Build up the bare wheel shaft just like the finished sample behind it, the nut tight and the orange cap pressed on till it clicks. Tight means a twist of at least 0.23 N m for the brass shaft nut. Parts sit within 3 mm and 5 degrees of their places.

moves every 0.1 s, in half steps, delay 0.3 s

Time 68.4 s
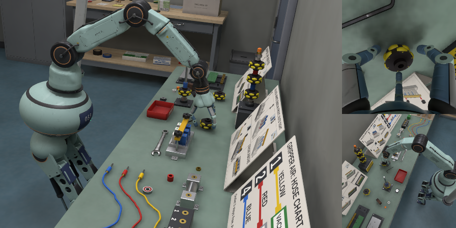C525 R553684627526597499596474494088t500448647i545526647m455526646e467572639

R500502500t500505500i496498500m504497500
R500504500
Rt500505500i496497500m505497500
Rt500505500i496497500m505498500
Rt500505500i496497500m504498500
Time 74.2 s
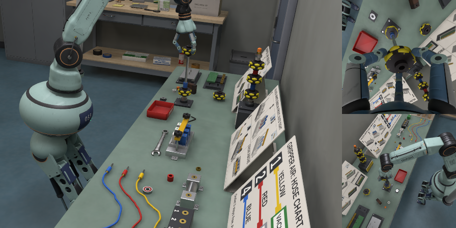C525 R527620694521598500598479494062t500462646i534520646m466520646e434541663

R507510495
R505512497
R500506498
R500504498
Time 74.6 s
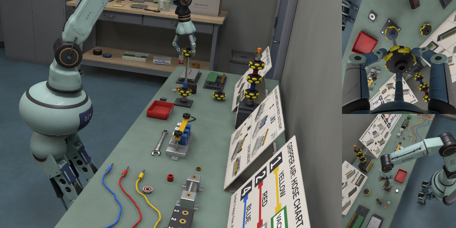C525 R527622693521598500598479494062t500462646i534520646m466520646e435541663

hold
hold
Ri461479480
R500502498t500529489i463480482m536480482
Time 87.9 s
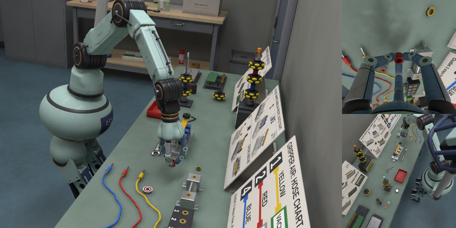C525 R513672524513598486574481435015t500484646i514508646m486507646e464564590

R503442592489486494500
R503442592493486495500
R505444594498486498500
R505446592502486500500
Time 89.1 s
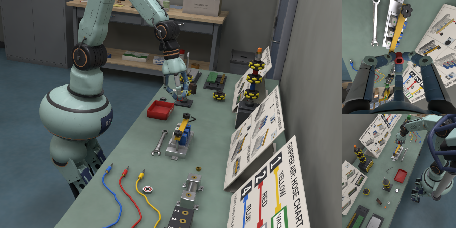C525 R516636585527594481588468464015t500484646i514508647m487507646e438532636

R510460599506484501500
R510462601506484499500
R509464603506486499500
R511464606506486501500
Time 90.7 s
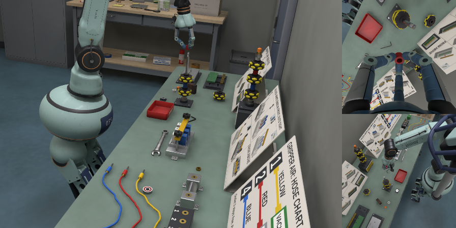C525 R525610678520598501598480505015t500484646i515507647m487507646e431531644

R504508525500496502500
hold
Ri482491490m514494492
hold
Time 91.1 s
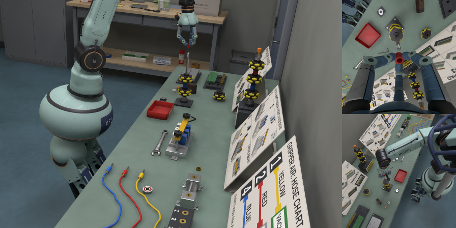C525 R527612693514599498598486512015t500484646i515507647m488507646e443533651

R500502500502500500500
R502512498509500504500
R503522496513500506500
R503524496509500504500
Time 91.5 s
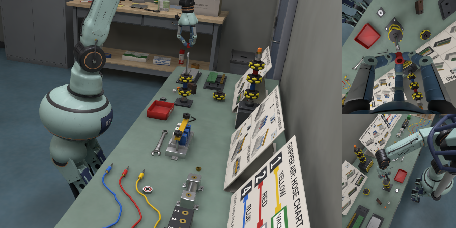C525 R527612693514599499598486512015t500484646i515508647m487508646e443534652

R500522500
R498522502
R498524502
R498526502
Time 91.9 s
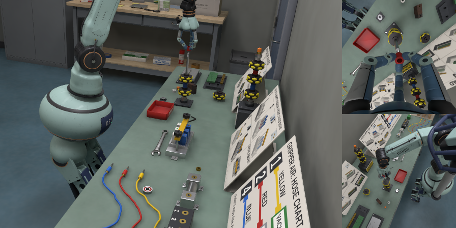C525 R527616693511599506599488511015t500485646i515508647m487508646e444534651

R498526502
R500520502
R502512498
R505506495t501511495
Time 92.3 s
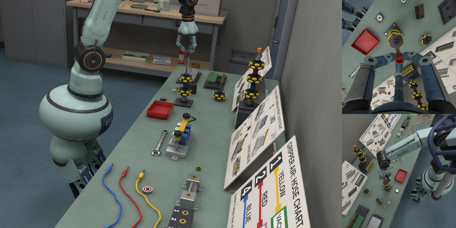C525 R526622693511599506599488511015t500485646i515508647m487508646e445534652

R505506493
R505506497
R500504500
hold
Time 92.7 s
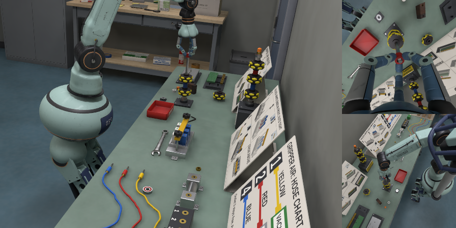C525 R527624693511599506599488511015t500485646i515508647m487508646e446535652

hold
R500512498499500494500
R498522498501500486500t501511495i481491489m513494493
R494534499500502476500
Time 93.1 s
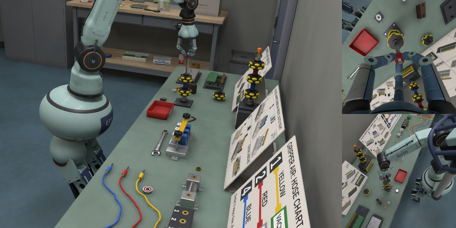C525 R527625693511599506599488511015t500485646i515508647m488508645e447535652

R492544497500502469500
R492552497500502465500
R492554497501502464500t501510495
R493550495500500465500t501509495
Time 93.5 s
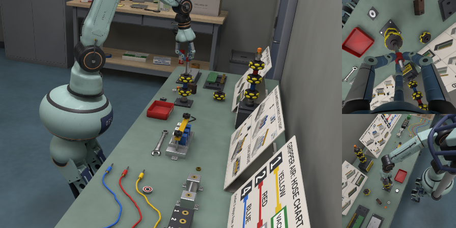C525 R527631693524597506596475510015t500485646i515508647m488508646e444534651

R492546497500500469500t501509496
R494540499502500480500t501507497m513492493
R496534499502500490500t501507498i479488488
R496520497t501506498
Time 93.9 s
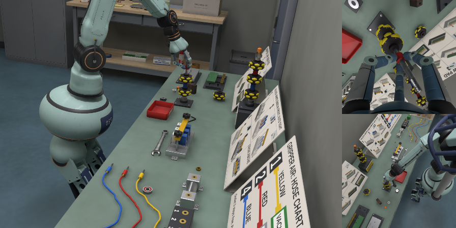C525 R526641693548588506587452510015t500487644i516510647m488509646e440532650

Rt502506498m514491492
Rt502505498i479487487
Rt502505498
Rt501503499i483490491m511493494
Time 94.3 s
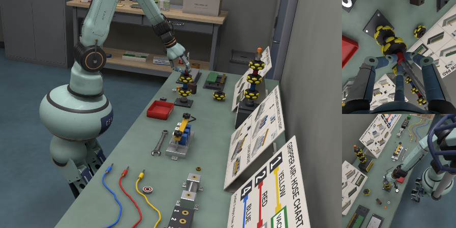C525 R526646693554584507583446509015t500488644i516511648m488510647e442533652

Rt500501499i494497497m504497498
R496498497t500499500i501500500m499500500
R488486498t500497501i503501500m497501500
R480470498t500495501i503502500m496502500
R468452496t500490501i505502498m492503499
R460440495t500491502i503501498
R456434494t500493502i502500499m495501500
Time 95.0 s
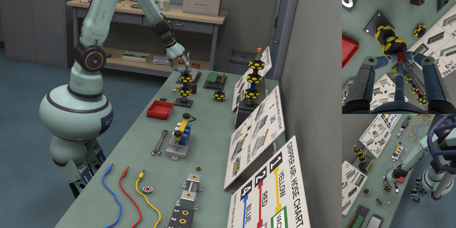C525 R525645693554584506584446509020t500487644i519513649m485511647e440533651

R460436495m498500500
R468450498t500498501i499499500
R478466500m500499500
R490484500t500499500
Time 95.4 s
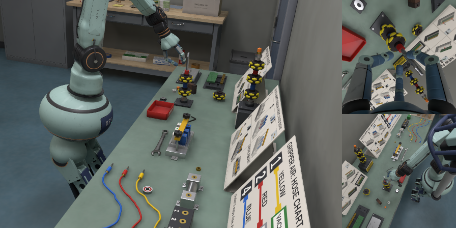C525 R516633691554584506583445509034t500477646i523514647m478514646e427530643

hold
hold
R511486508500500502500t500494500i505502500m495503500
R523470517499500506500t500482500i516508500m485509500
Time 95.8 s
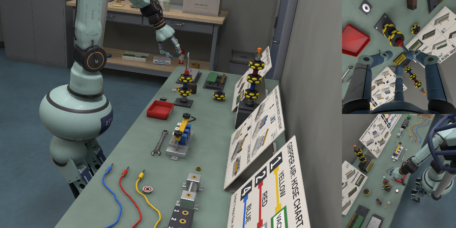C525 R511625691554584506583445509035t500475647i522513647m478513646e420530637

R542460528500498510500t500475500i522513500m478513500
R560454538503498517500
R575464544503498519500
R585480548502498521500
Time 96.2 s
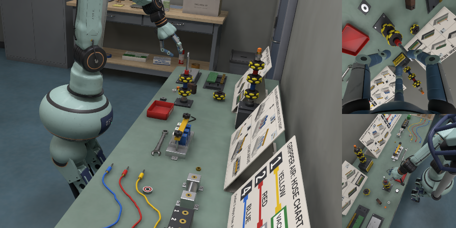C525 R513622693552585506584447509048t500467647i527516647m473516646e422530638

R589506545503498519500
R590528541503500515500i501500500
R583546536503500507500
R574558528
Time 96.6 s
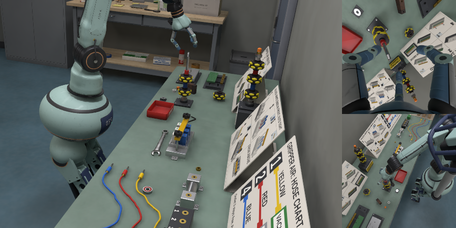C525 R528614702539592508591460510086t500449647i544526647m456526646e436532649

R567568524
R563576520
R558582517498500500500
R554584516496500501500
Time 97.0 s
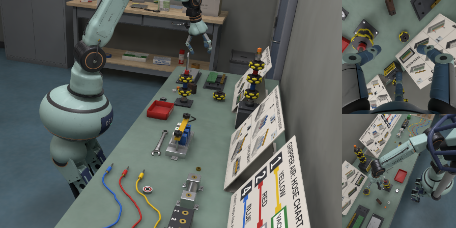C525 R547623710532594509594467510087t500448647i545526647m455526646e456540660

R550588513495500503500
R545590510495502503500
R539588507495502503500
R533580506495500503500
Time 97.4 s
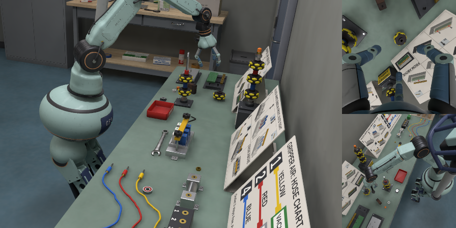C525 R560641714531595508594468511087t500448647i545526647m455526646e471550668

R524566504495500503500
R514544503
R506520499
R502506498
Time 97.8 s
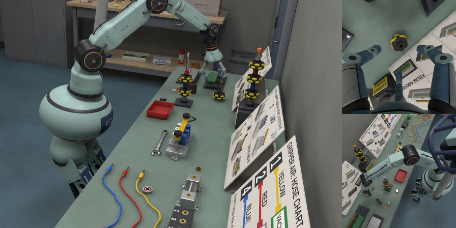C525 R569660716527596504596473511087t500448647i545526647m455526646e483564674

hold
hold
R504514503
R508530503
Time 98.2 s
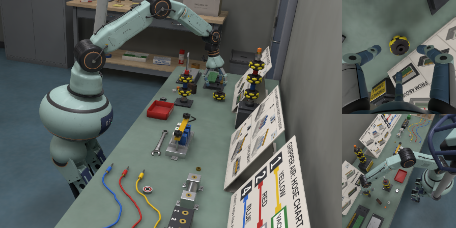C525 R571666716526596503596473511087t500448647i545526647m455526646e486569676

R514546503
R518556503
R518556503
R514548501
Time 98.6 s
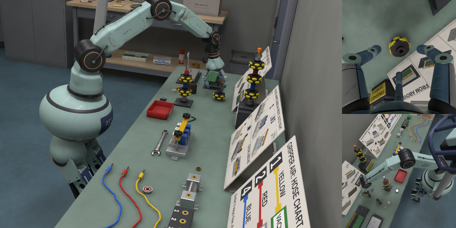C525 R572669717526596503596473511087t500448647i545526647m455526646e487571676

R510538500
R506524501
R502512500
R500504500
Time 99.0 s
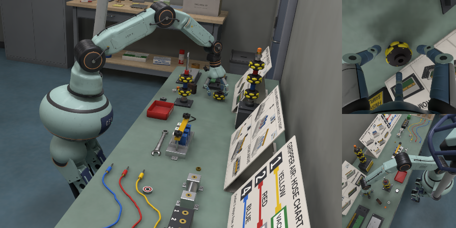C525 R575681717526596503596474511087t500448647i545526647m455526646e492579678

hold
hold
R500502500t500505500i496498500m504497500
hold
